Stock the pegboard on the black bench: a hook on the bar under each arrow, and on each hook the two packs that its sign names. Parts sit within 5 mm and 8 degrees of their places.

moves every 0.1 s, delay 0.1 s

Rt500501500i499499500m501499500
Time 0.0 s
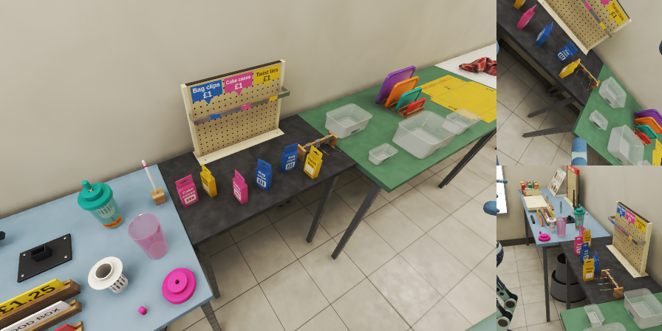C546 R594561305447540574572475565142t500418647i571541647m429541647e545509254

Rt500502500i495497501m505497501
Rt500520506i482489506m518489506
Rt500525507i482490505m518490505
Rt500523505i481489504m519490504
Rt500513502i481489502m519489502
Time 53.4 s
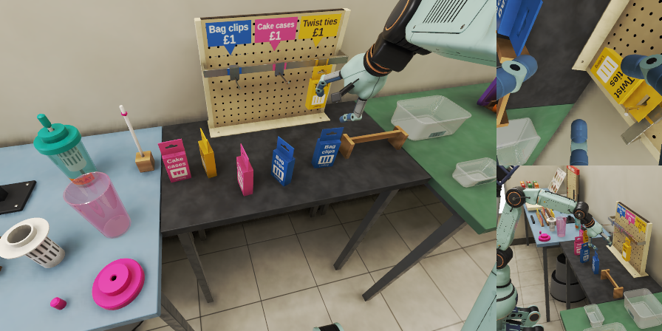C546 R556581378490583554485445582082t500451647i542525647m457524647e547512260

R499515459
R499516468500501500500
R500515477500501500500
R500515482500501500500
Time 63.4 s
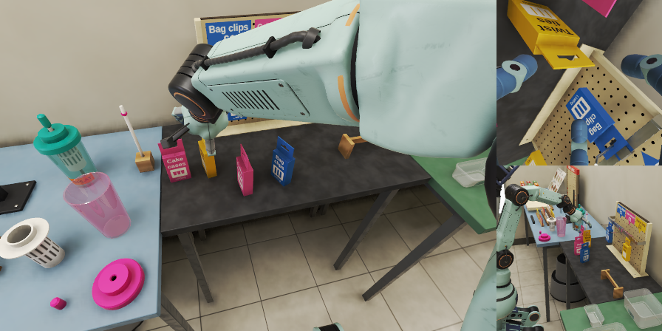C546 R469589361483576562480435574082t500450647i543525647m458524646e537514262

R468504469503497501500
R473510478502497501500
R479515488502498502500
R487517497502499501500
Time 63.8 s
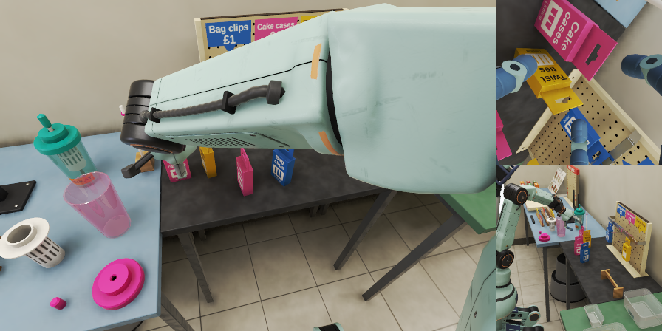C546 R456592349480573565478432570082t500450647i543525647m458524646e534514262

R494514502
R498508503
hold
hold
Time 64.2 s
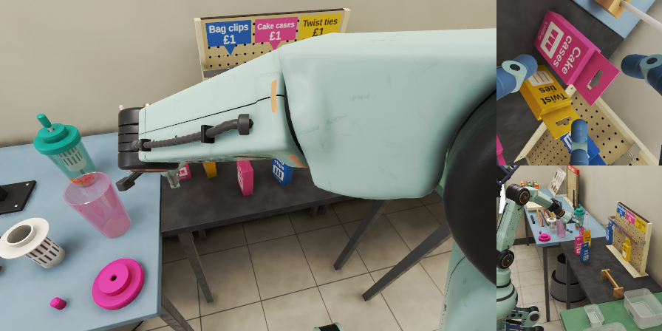C546 R453597350479572566478431569082t500450647i543525647m458524646e532515264

hold
R499508504
R499516509
R498522512500499500500
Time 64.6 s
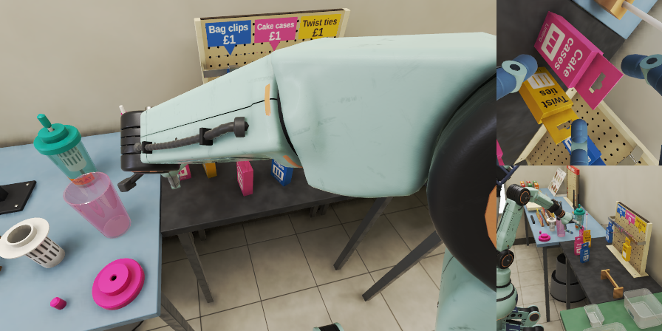C546 R453600351479572566478431569082t500450647i543525647m458524646e530516266

R498524512
R497521511
R497517509
R498513507
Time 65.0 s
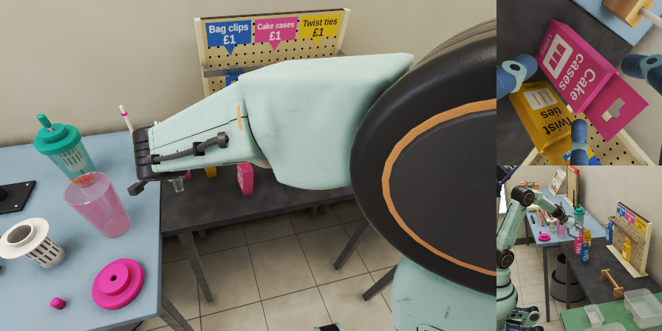C546 R452609356479572566478431569082t500450647i543525647m458524646e525520270

R499510505
hold
hold
hold
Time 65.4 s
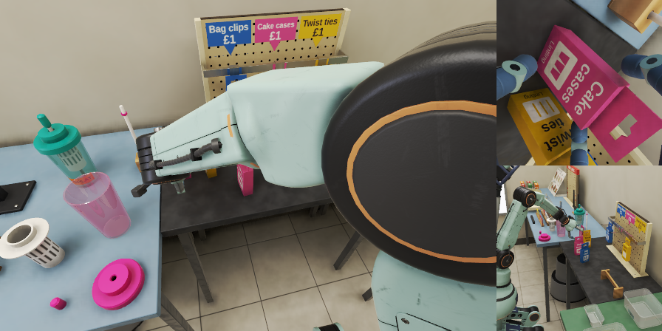C546 R452611358479572566478431568082t500450647i543525647m458524646e524521272

hold
Ri492495500m508495500
hold
Ri492495500m508496500
Ri493496500m506497500
Ri492496500m507496500
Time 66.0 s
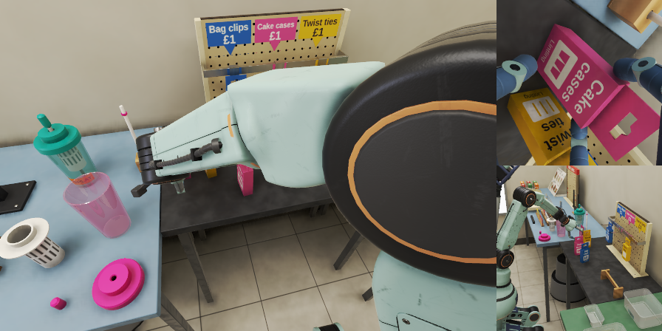C546 R452611357478572566478431568071t500451647i535520647m465520647e524521272

Rm507496500
R500501500i493497499m508496499
Rm510496498
Rm511497498
Rm512497498
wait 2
R499492500
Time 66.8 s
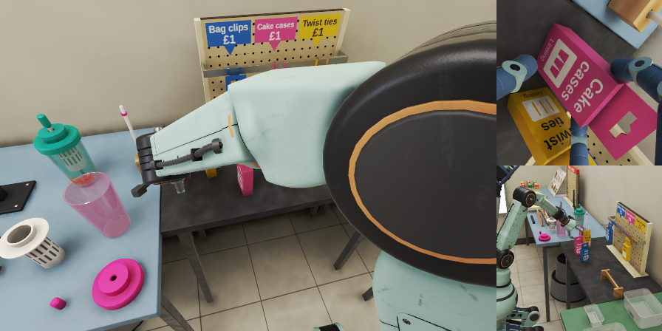C546 R452611358478572566478430568069t500451647i536519647m467519647e524521272

R499481500
R500469500
R501461500500501500500
R500453500
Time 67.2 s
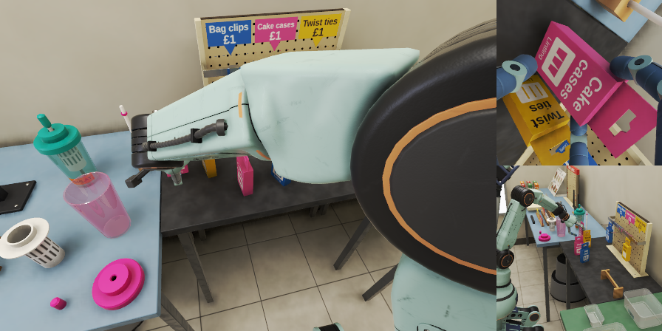C546 R452599357479572566478431569068t500451647i537518647m468518647e528518268

R500449500500501500500
R501450501500501500500
R502454501500501500500
R509462504501501500500
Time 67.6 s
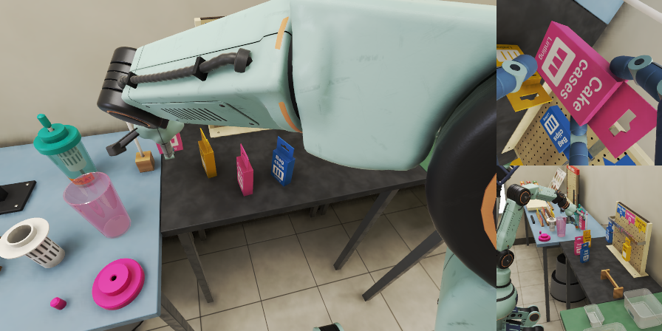C546 R452578357480572566479431569068t500451647i537518647m468518647e532515264

R520471507501502500500
R532485511
R541495514500501500500
R546501515500501500500
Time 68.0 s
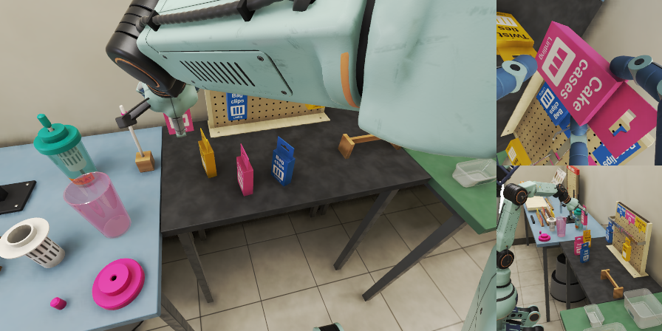C546 R462570361480572567480430569068t500451647i537518647m468518647e537514262

R550503516
R551504516500501500500
R550504517500502500500
R549503517
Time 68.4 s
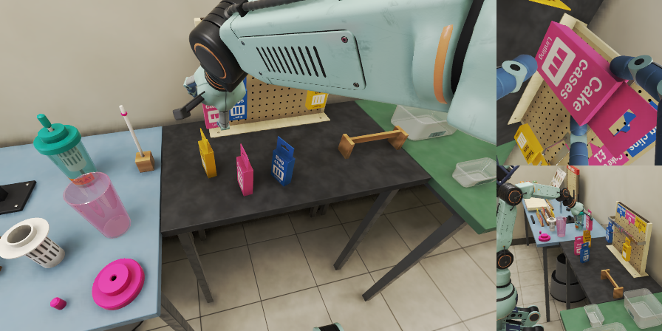C546 R486572369481572567482430569068t500451647i537518647m468518647e545511255

R550503517500502499500
R550503516
R551504516
R549504516500501499500
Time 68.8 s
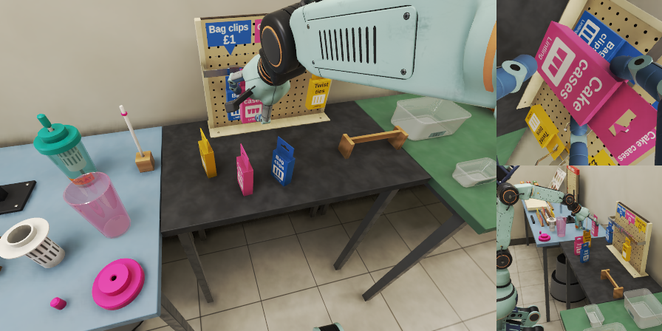C546 R509573376482572567482430570068t500451647i537518647m468518647e546510253

R546504516500502500500
R540510516
R532517516500501499500
R519523515500501499500
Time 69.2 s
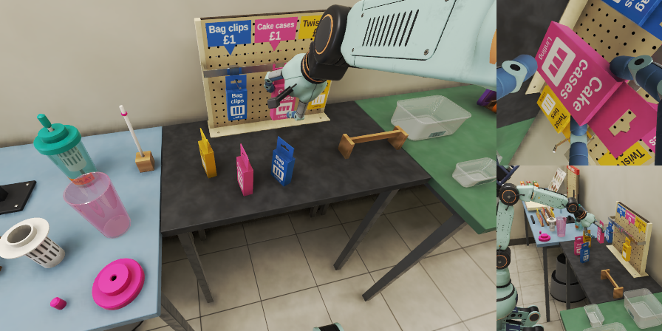C546 R524576382483572567484430570068t500451647i537518647m468518647e546511255

R508525513
R501521509
R499515506501501500500
R499507502
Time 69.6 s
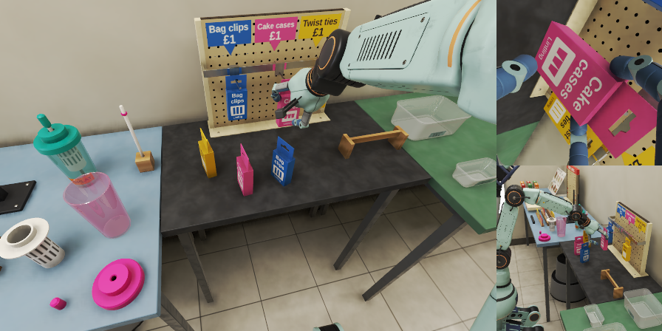C546 R528586387484572568484430570068t500451647i537518647m468518647e545513263

hold
R500500500
hold
R500500501
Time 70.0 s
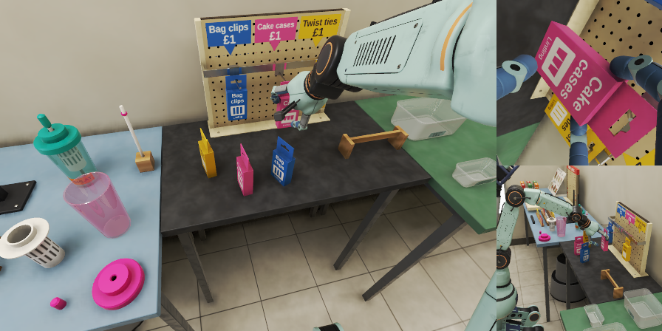C546 R528587387484572568484430570068t500451647i537518647m468518647e545513263

R499499506499498500500
R498499512499497501500
R498501514499498501500
R498502512
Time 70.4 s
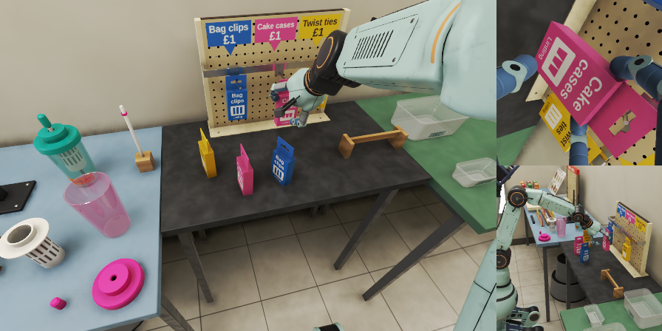C546 R527587391482572566483431570068t500451647i537518647m468518647e545515267

R498503510500499500500
R498503510
R498503512
R497502515
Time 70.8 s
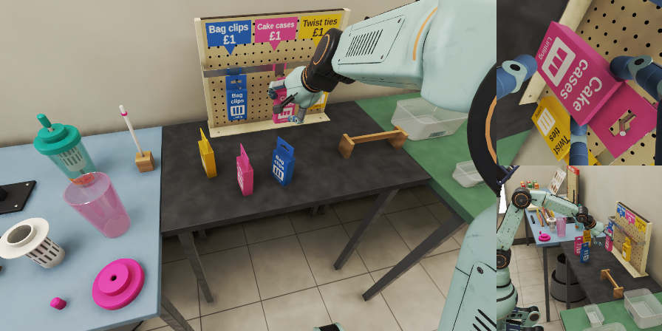C546 R526588396481573566482431570068t500451647i537518647m468518647e544517272

R496501517
R495501519
R495501520
R496501519
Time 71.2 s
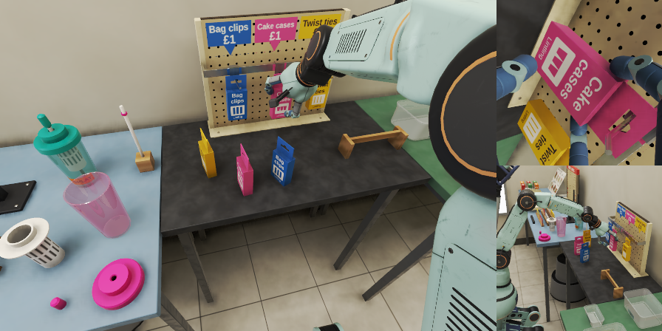C546 R524589404481573566482431570068t500451647i537518647m468518647e544521279

R497502513
R498504507
R499502503
hold
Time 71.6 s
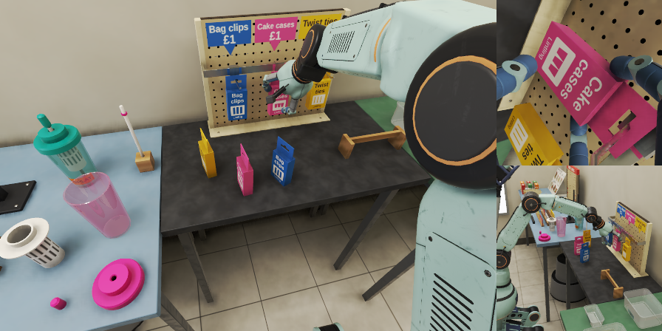C546 R523590408481572566482431570068t500451647i537518647m468518647e543523283

hold
Ri494499499m501500500
Ri498500500
Rt500499500i501501500m499501500
Rt500496500i503502500m498501500
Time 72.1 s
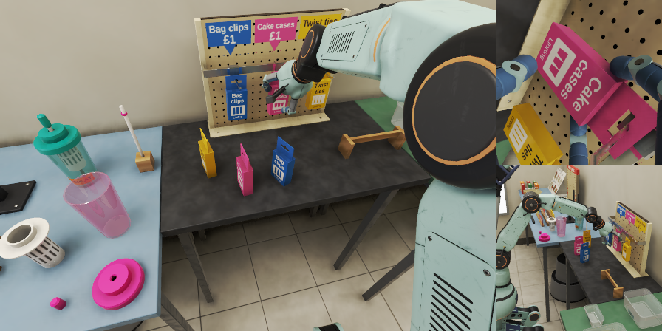C546 R523590408481572566482431570070t500451647i537518647m466518647e543523283

Rt500495500i504503500m497502500
Rt500499500
R501499494t500504500i506504500m494504500
R503498487500502500500i503504499m493505499
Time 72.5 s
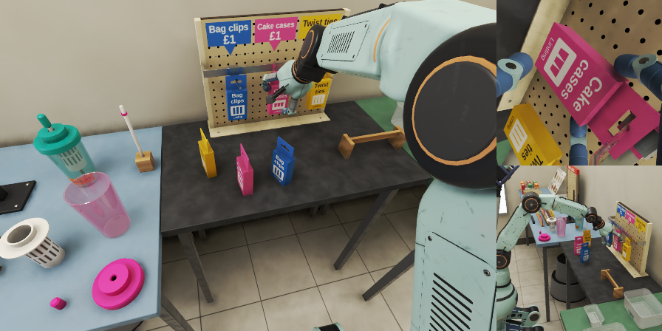C546 R523590408481572566482431570077t500447647i541520647m464520647e543522282

R504495481500506500500
R503494477500510500500t500501500
R502493475500513500500i500501500m499501500
R500492474499515500500
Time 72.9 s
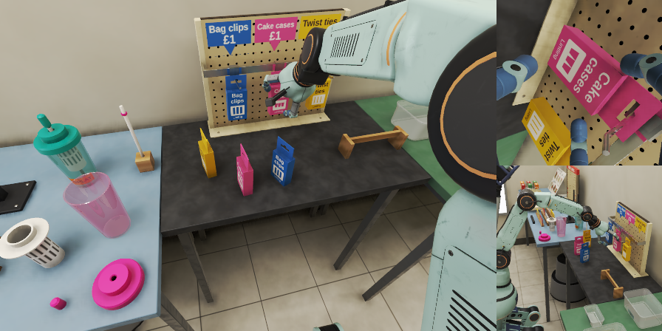C546 R525588399488572568490431572082t500451647i543524647m457524647e543517273

R493491475499514500500
R486490477500514500500i499500500
R479490476500516500500
R475490474499518500500
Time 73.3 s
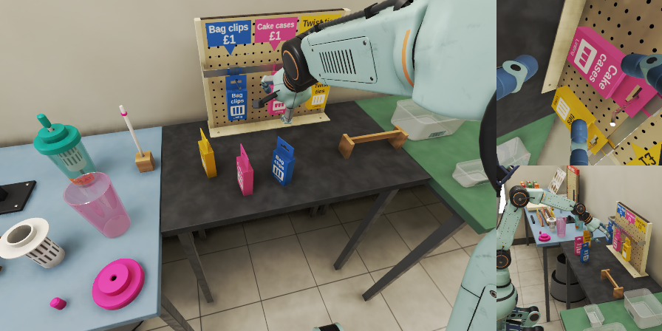C546 R521584388503572569506431572082t500451647i543524647m457524647e542514265

R473491474500519499500
R473494474500520499500
R472497475500520500500
R472499474500520500500
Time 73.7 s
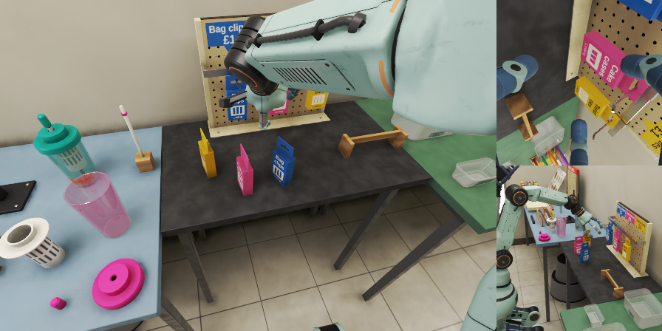C546 R510580377523572565525431568082t500451647i542524647m457524647e539515265

R473502474500519500500
R474505475500519500500
R474507476499519500500
R475509476499519500500
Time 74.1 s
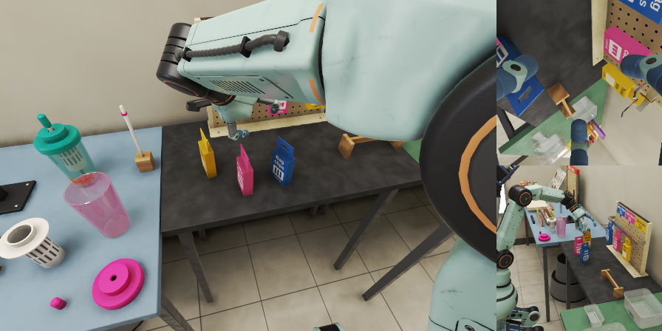C546 R499581365541572556544431557082t500451647i542524647m457524647e530518270

R475511476500519500500
R474513476500520500500
R476514478499518500500
R480514481499516499500
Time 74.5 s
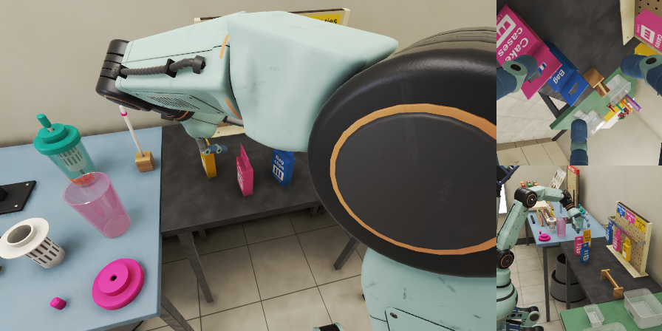C546 R488586354555572542558431543082t500451647i542524647m457524647e518525275

R486514485500514499500
R490516489500511500500
R498516495500510500500
R502516499500511500500
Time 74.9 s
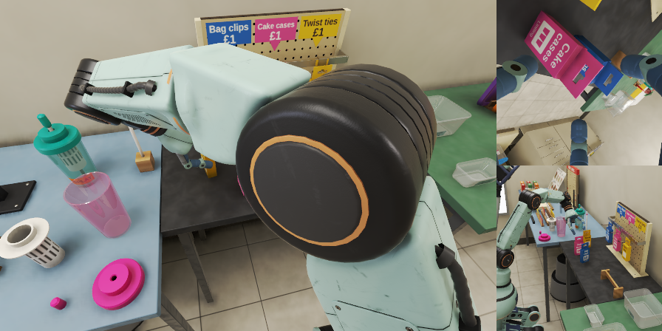C546 R483592348562572530565431531082t500451647i542524647m457524647e511530279

R504514502500509500500
R504510502500506500500
R503505500
hold
